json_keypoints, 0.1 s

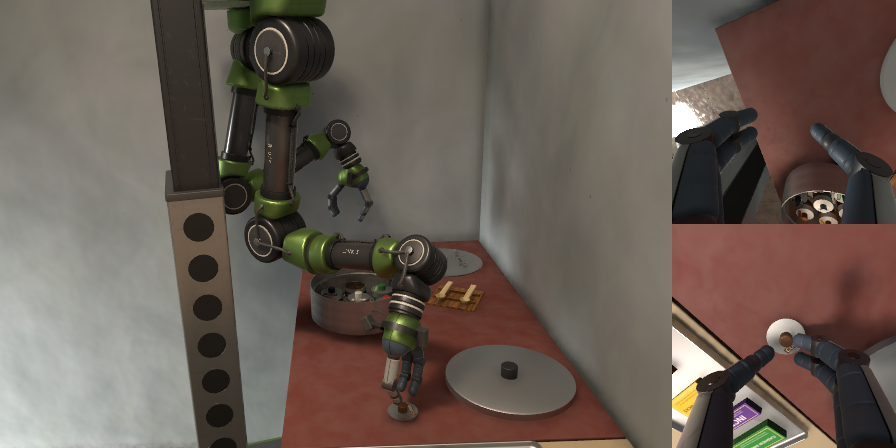R 194 -481 852, 0 0 -100, 75 66 0, 20, tips 0 -19 145, 12 18 146, -12 18 147. L 313 249 964, -14 11 -98, 81 -56 -18, 58, tips 0 38 145, 12 -37 147, -12 -37 147. Base. Camera -135 -1310 1448, 24 92 -30, 96 -26 -3
{"right": {"points": [194.1, -480.9, 971.8, 179.1, -493.9, 851.8, 209.3, -467.3, 851.9], "thumb": [0.0, -19.2, 145.3], "index": [11.5, 18.3, 146.4], "middle": [-11.5, 18.0, 146.6]}, "left": {"points": [329.8, 235.2, 1081.9, 344.8, 226.6, 956.9, 281.5, 270.6, 970.8], "thumb": [0.0, 38.5, 145.2], "index": [11.5, -37.0, 146.6], "middle": [-11.5, -36.9, 146.6]}, "base": [0.0, 0.0, 0.000]}

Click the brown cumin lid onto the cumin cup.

{"right": {"points": [193.8, -480.4, 947.8, 181.9, -490.9, 827.8, 206.1, -469.5, 827.9], "thumb": [0.0, -15.2, 145.3], "index": [11.5, 13.3, 146.4], "middle": [-11.5, 13.1, 146.6]}, "left": {"points": [329.9, 235.0, 1081.9, 345.1, 226.4, 956.8, 281.3, 270.7, 970.9], "thumb": [0.0, 38.7, 145.2], "index": [11.5, -36.7, 146.7], "middle": [-11.5, -37.3, 146.6]}, "base": [-0.1, -0.1, 0.000]}
